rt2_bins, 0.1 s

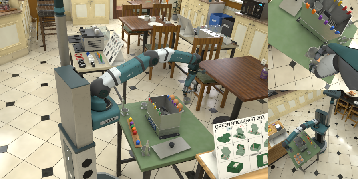R 750 -97 215, 56 -22 -80, -74 29 -60, 28, tips 19 54 117, 23 73 97, 4 120 123. Base. Camera -440 -996 1033, 51 69 -51, 82 -57 5

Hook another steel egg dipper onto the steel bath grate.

0 117 128 141 128 127 128 221 128 128 128 128 128 128 128 128 128 128 128 128
